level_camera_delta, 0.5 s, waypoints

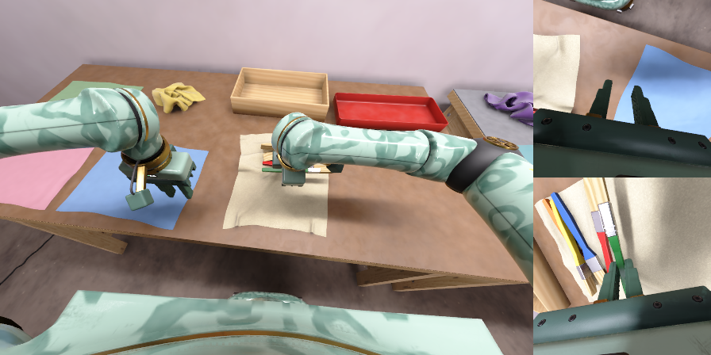R 61 424 296, 3 93 38, -3 38 -93, 10. L -197 384 206, -1 100 1, -100 -1 8, 31. Base. Camera 480, 0 84 54, 100 0 0

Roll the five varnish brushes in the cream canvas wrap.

R453524481528505500498 L500500500 B500500500
